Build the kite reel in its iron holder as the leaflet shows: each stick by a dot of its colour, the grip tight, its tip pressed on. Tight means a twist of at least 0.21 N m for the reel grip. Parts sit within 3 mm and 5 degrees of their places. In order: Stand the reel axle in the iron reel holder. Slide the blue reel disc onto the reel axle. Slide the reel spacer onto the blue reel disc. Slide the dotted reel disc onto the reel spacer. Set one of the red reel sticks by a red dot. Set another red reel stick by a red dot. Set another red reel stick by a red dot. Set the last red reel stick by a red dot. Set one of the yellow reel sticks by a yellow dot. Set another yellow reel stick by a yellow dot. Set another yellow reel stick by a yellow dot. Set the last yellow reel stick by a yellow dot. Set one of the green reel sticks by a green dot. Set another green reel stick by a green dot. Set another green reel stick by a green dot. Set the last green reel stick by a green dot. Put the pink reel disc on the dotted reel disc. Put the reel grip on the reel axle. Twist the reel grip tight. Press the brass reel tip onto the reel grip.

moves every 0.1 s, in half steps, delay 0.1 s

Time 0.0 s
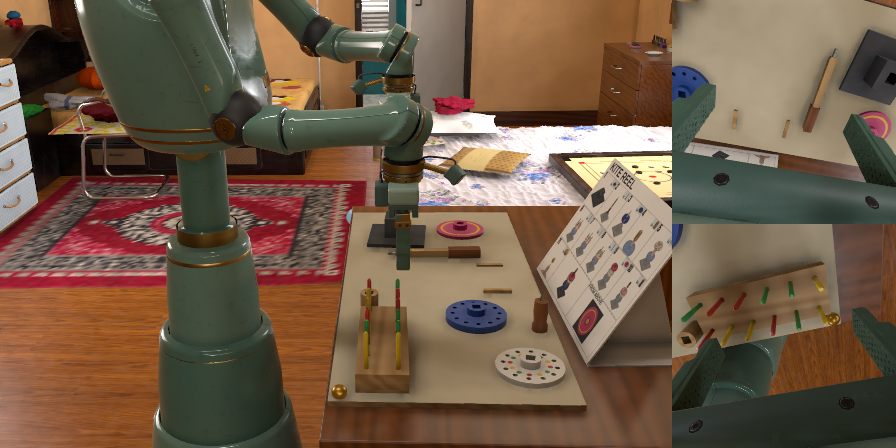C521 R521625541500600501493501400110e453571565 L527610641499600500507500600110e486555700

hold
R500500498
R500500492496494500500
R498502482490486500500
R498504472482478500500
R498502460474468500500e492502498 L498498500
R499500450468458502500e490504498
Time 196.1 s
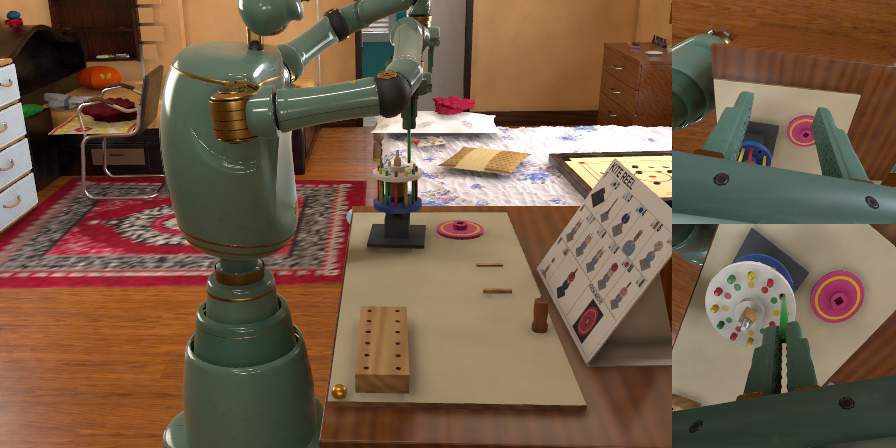C521 R539613706500600500576500565006e522577639 L552594775500600499598500482052e497561816

R498516500
R498520500
R498526500
R498540498
R500556498
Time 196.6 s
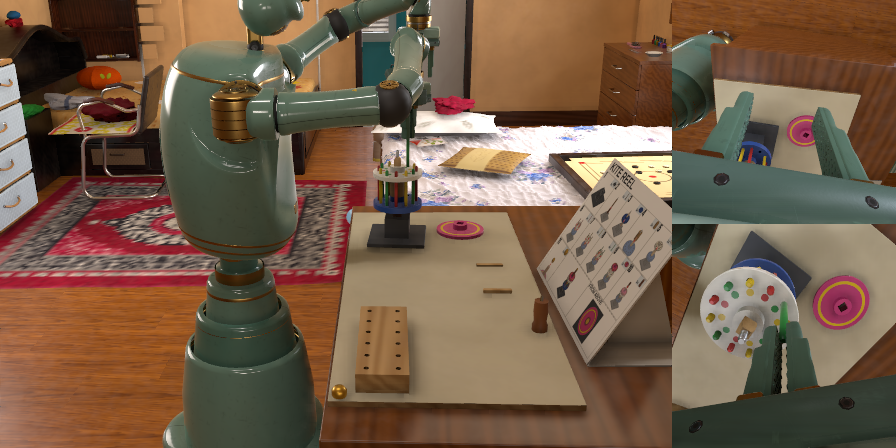C521 R539619707499600501576500565006e522582638 L552594775500600499598500482052e497561816

R500562500
R498556500
R498542500
R498526500e498530502
R498520500
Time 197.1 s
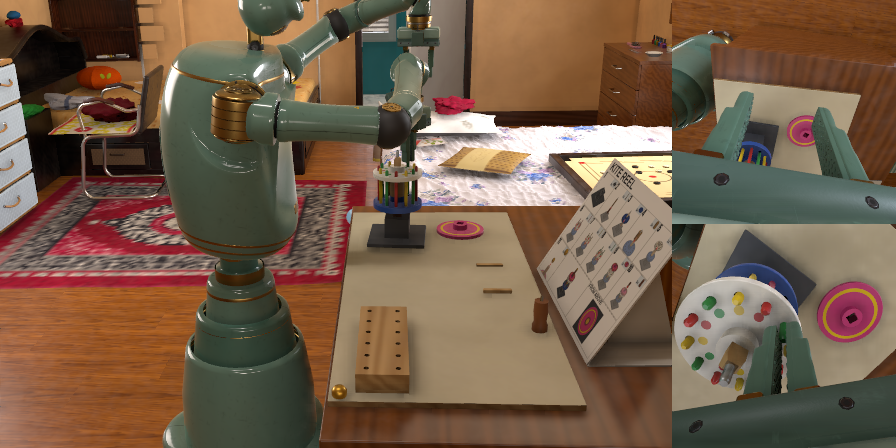C521 R539633706499600501576500565006e522594637 L552594775500600499598500482052e497561816

R500518500
hold
R498502500
hold
hold
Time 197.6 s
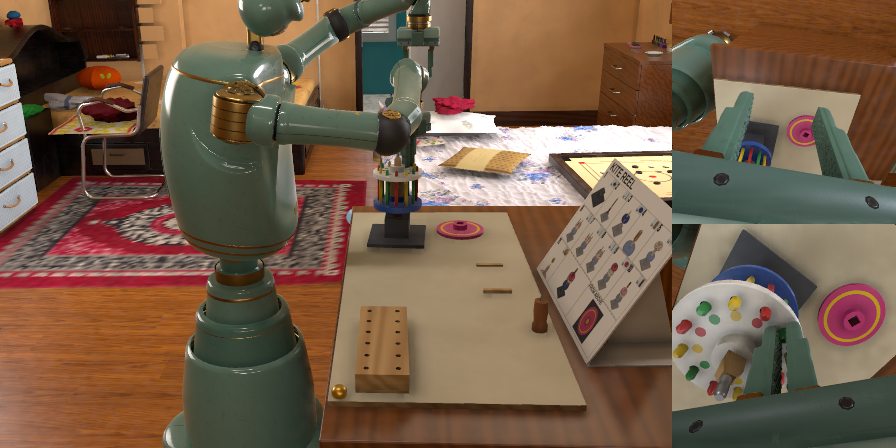C521 R539636706500600501576499565006e522597637 L552593775500600499598500482052e497561816

R498502500500500500515
R498502500500500500509
hold
hold
R500496498 L500498498
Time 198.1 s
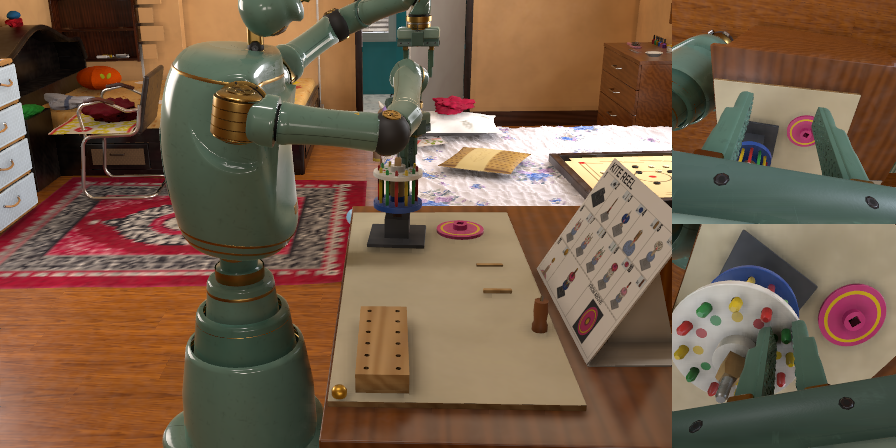C521 R539636707499600501576500565015e522598637 L552594775500600499598500482052e497561816

R500476500 L502500486
R500452500 L508504472
R498426498 L514532454
R500412488500502500500 L517560438500500500503
R504436456500512500500 L519576432500502500500
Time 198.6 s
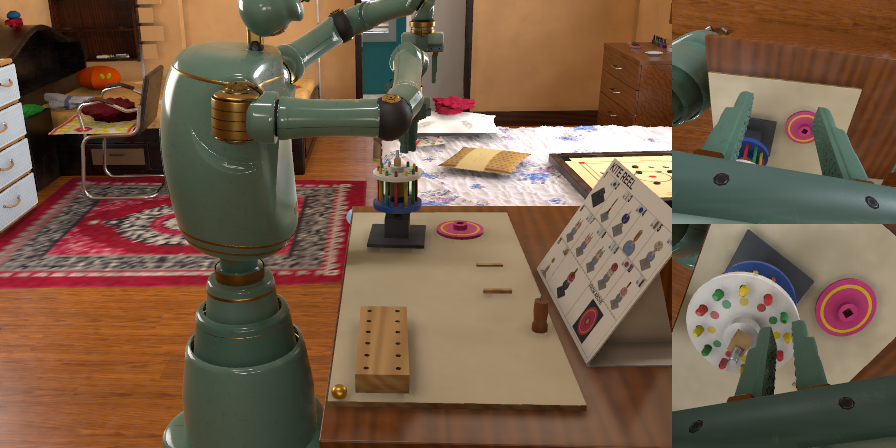C521 R538624706500600501576499565015e522589637 L555598767499600500598500483053e501561813

R505472422500520500500e495478428 L521578430
R505504402500524500500e491506412 L521578426
R507522398500526500500e485518406 L519578426
R507532398498528502500e479522408 L519580430
R507532398498528502500 L521578432500500498503
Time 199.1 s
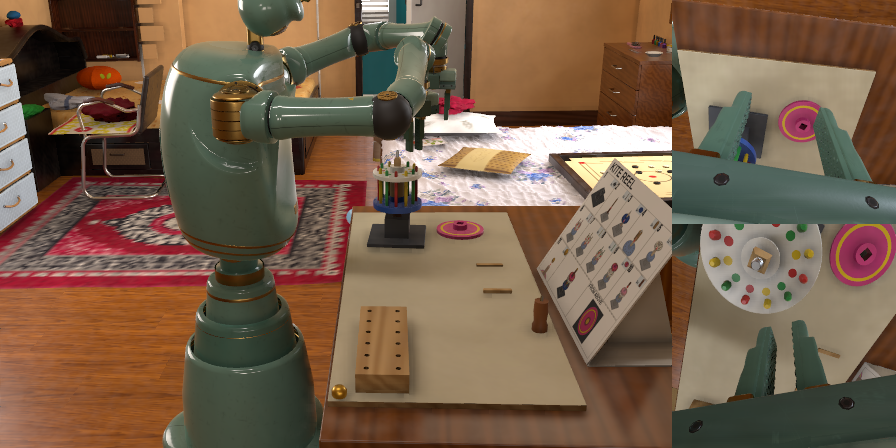C521 R540621684501600502587499549015e521584618 L560620748499600500598501482055e513570804

R507532398498526502500 L521578428
R505530398498526500500 L521578428498502498500
R505530398498526500500 L521578430
R507530398498526500500e453526426 L521580430
R507530400500526500500e451528434 L521580430
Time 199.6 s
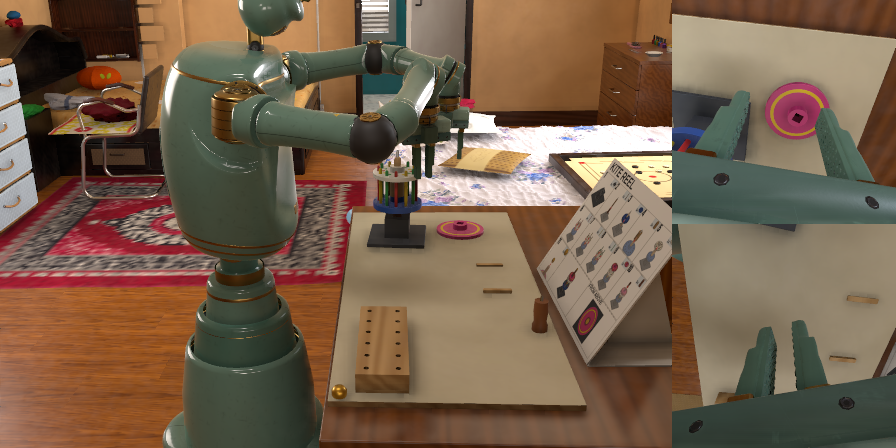C521 R543629656501600501597499526015e511589595 L566641729499600500598501481058e524581790

R507530398500528500500e447524438 L521580428
R505528402498526500500e450520446 L519578428
R505526414498522500500e456516456 L519572434500502498500
R503530440498516500500 L516564448
R502528468498508500500 L512550464
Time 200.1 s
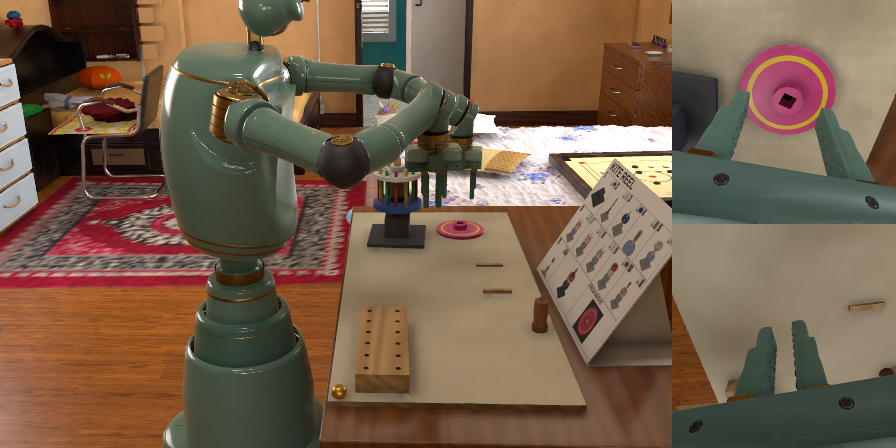C521 R545637631501600500600499503015e498596579 L572662711499600500598501480058e530594770

R500518488 L506534482
L502520494
L500510498
hold
L500502500
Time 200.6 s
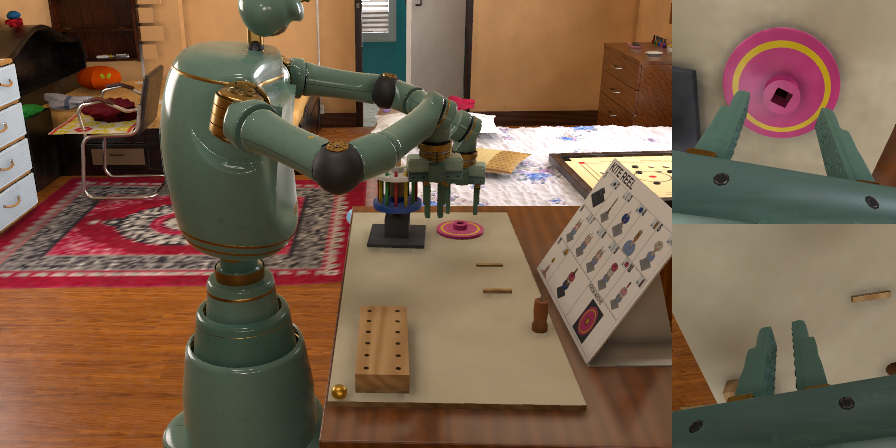C521 R545641629501600500600499501015e495598577 L573669707500600500598500480058e530600763

hold
hold
hold
L496510500
L496524498500502500500
L496534498
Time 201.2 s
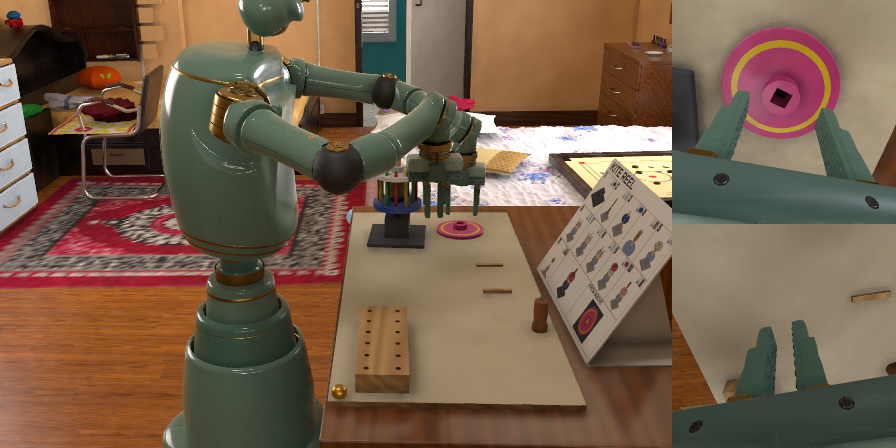C521 R545641629501600500600499501015e495598577 L573670707500600500598500480058e530600763

L498534500
L498528500
L498518500
L498510500
hold
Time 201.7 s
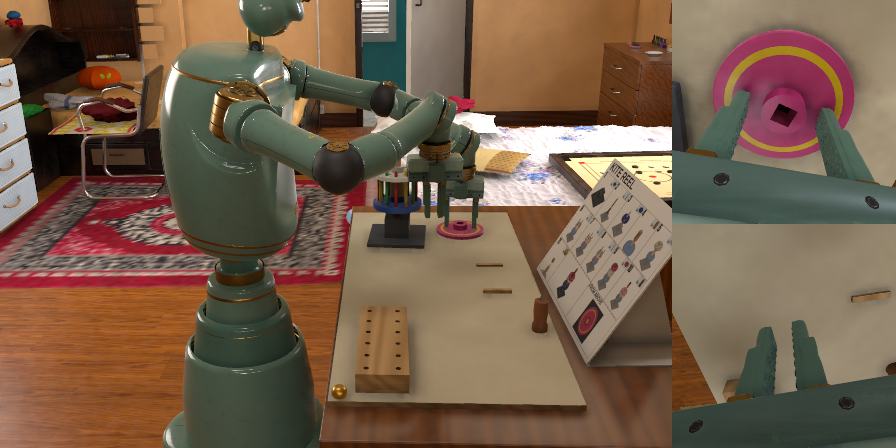C521 R545641629501600500600499501015e495598577 L572679707500600500598500479058e529605762

hold
L500498500500500500460
L500498500500500500460
L498498500500500500460
L498498502500500500490
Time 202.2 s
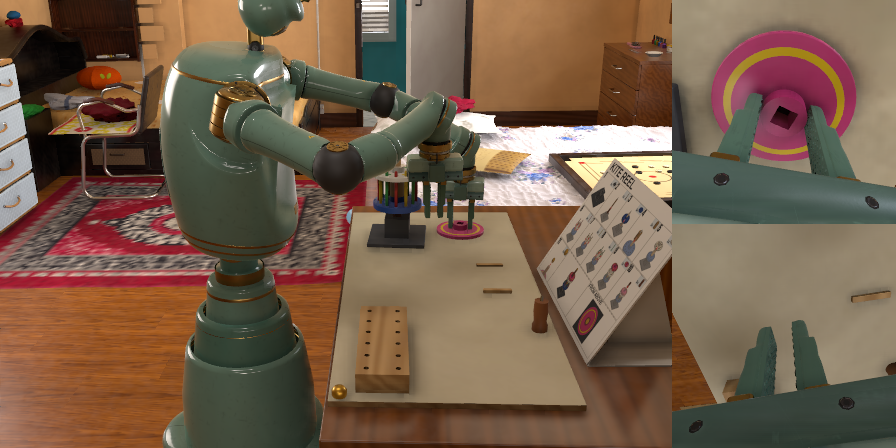C521 R545641629501600500600499501015e495598577 L573679707500600500598500479035e529605761

L500494502500500500490
L500474500500500500490e504480502
L500450500e506464508
L498422500
L498402500
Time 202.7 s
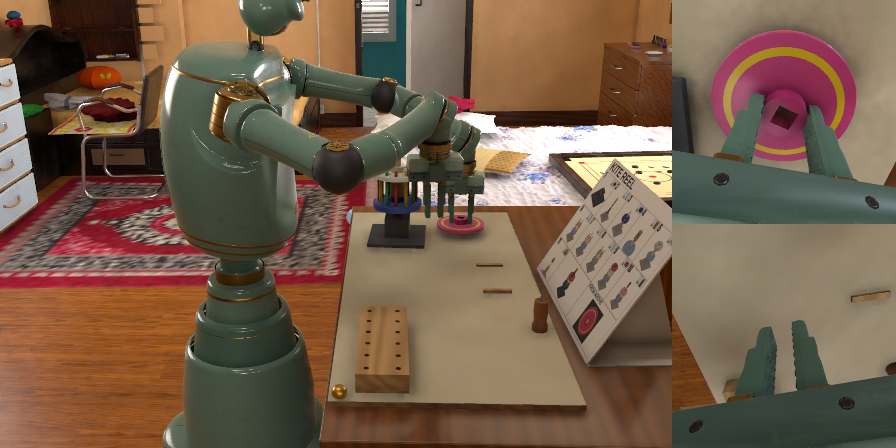C521 R545641629501600500600499501015e495598577 L573674707500600500598500479035e529601763

L498390500
L498390500
L492388498
L482390496500498502500
L468398494500492502500
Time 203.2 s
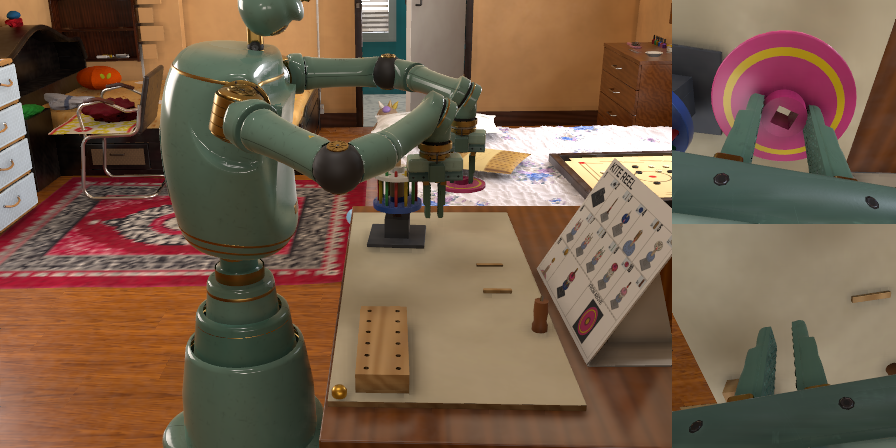C521 R545641629500600500600500501015e495598577 L572646707500600500598500479035e531585766

L452402488500488500500
L434416485502486500500
L418428481502482502500
L408442479500480502500
L402452479500478502500
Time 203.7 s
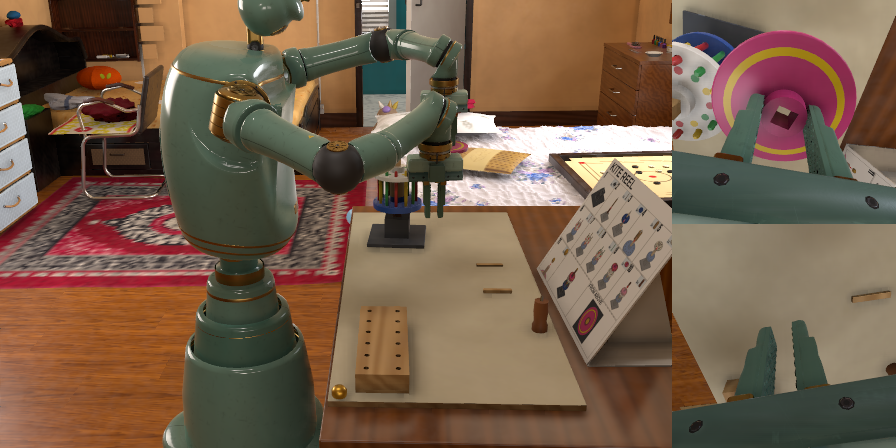C521 R545641629500600500600500501015e495598577 L558622703501600500600499490035e528568769

L402460479500478502500
L406468477500478502500
L428496483500484502500
L454524490500490502500
L478530496
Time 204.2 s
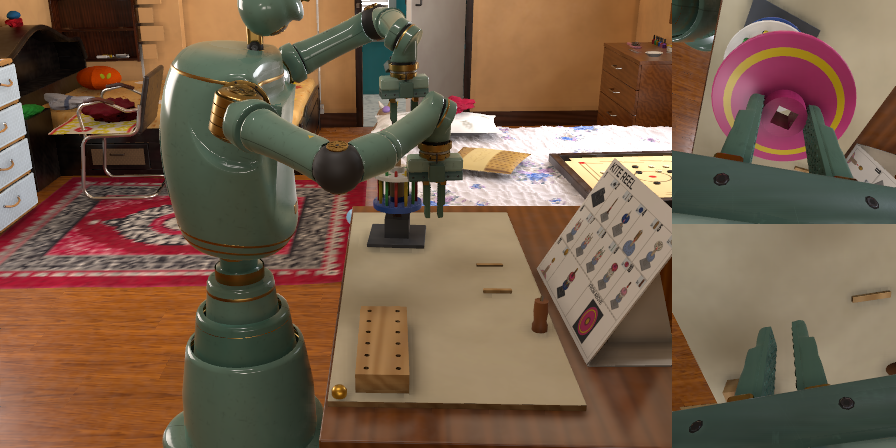C521 R545641629501600500600499501015e495598577 L534613698501600500600499509035e524554769

L494520498498498502500
L498510498
L498504500
hold
hold
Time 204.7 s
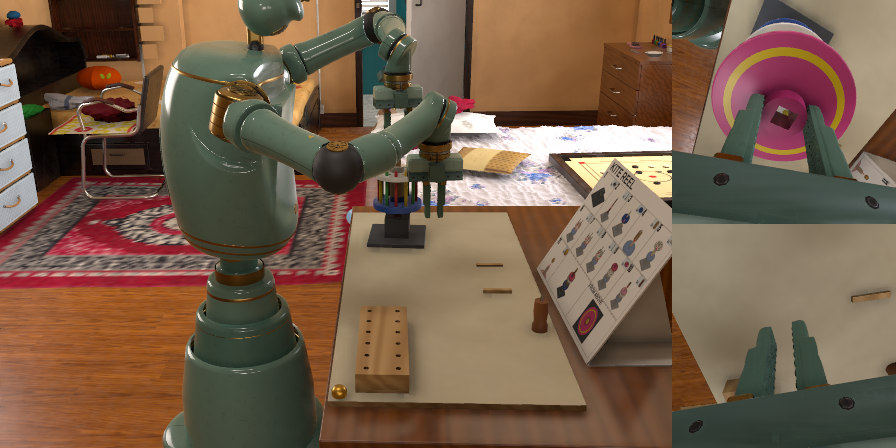C521 R545641629501600500600499501015e495598577 L532618697499600500599501512035e525557769

L500510500500502500500
L500520500
L500526500502502500500
L500526500
L498524500
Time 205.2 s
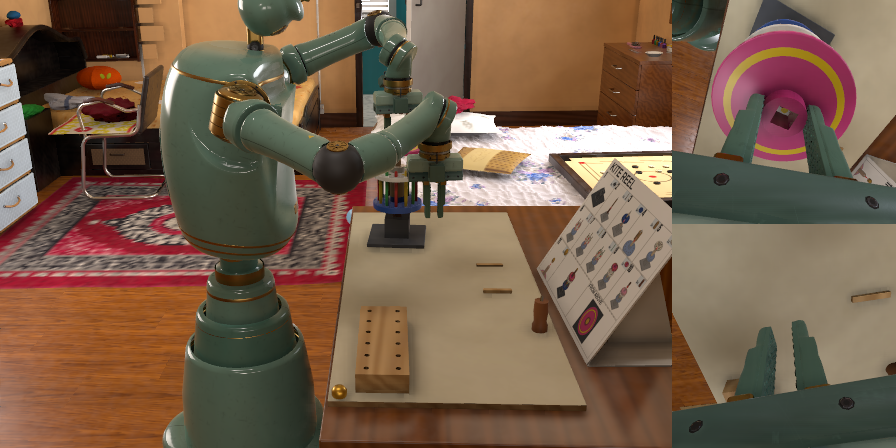C521 R545641629501600500600499501015e495598577 L532622697499600500599501511035e526559769

L498520500
L498516500
L498514500
L500512500
L500514500
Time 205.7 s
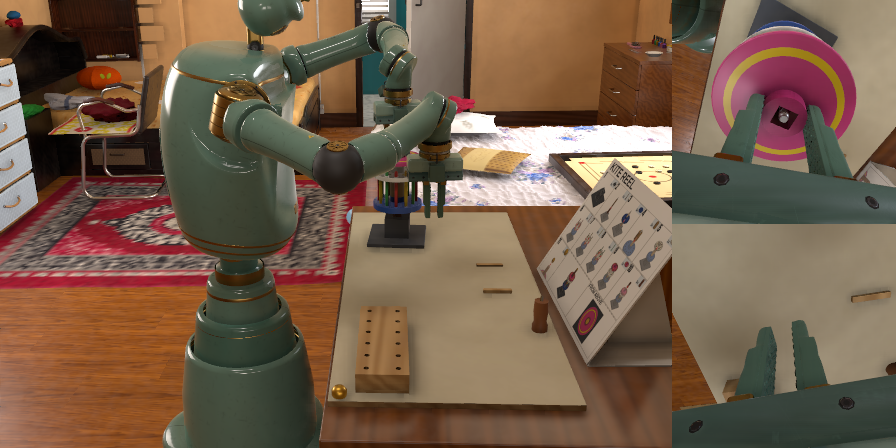C521 R545641629501600500600499501015e495598577 L532628697499600501599501510035e527563768

L498514500
L498514500
L498508500
hold
hold
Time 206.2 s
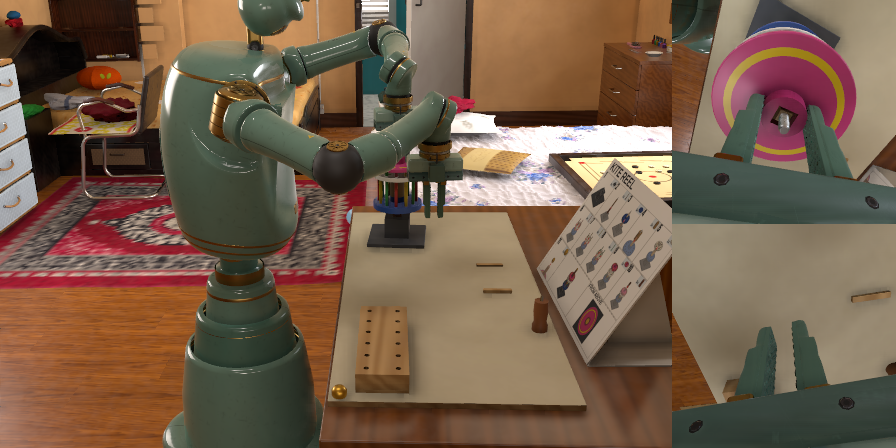C521 R545641629501600500600499501015e495598577 L532631697499600501599501510035e527565768

hold
L500502500500500500517
hold
hold
hold
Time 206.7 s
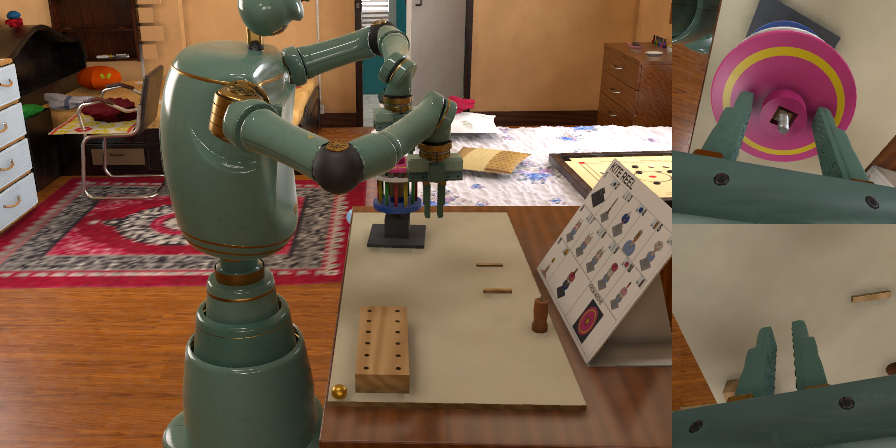C521 R545641629501600500600499501015e495598577 L532631697499600500599500510052e527565768

R498490500 L498488502
R498476500 L498466502
R500460500 L500444506500498500500
R500448500 L504430512500496500500
R500450500 L512430534500488500500
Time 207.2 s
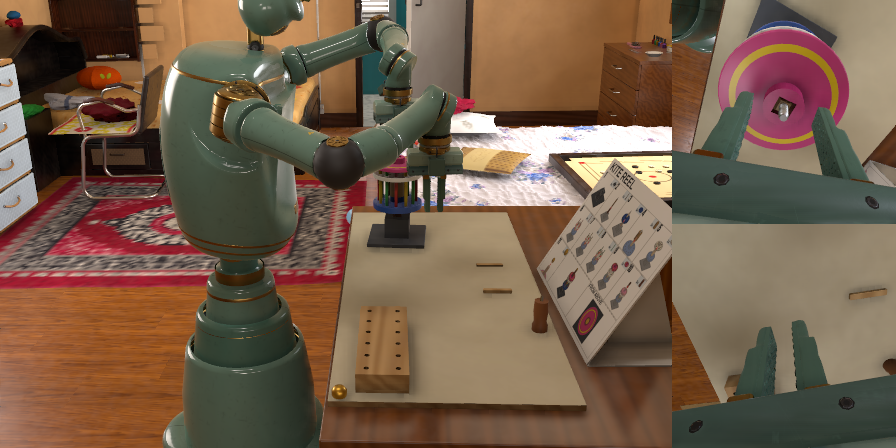C521 R545636629501600500600499501015e496595577 L532625697499600500599500511052e526561769

R498462500 L523436564500476500500
R498476502 L529444582500470500500
L531446586500468500500
L531444588500468500500
L531444588502468500500
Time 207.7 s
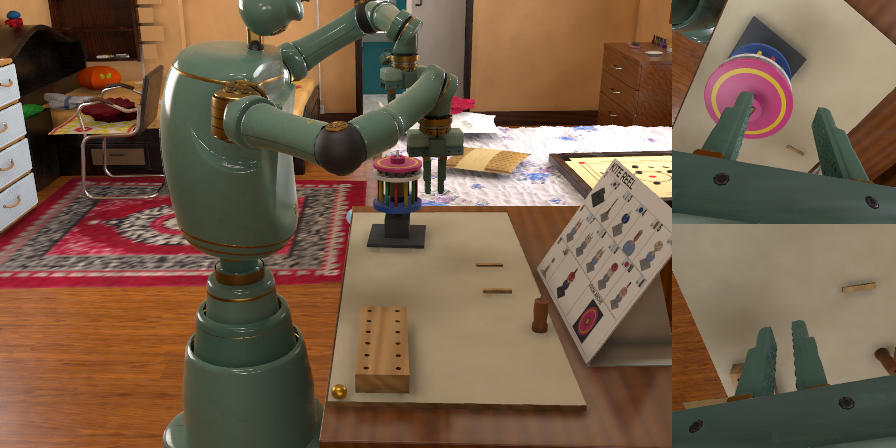C521 R545628629501600499600499501015e496589577 L538608714500600500595500531052e518551784

L531444588502466500500
L533446588502466500500
L531448584502468500500
L529448582500470500500
L525456570500474500500
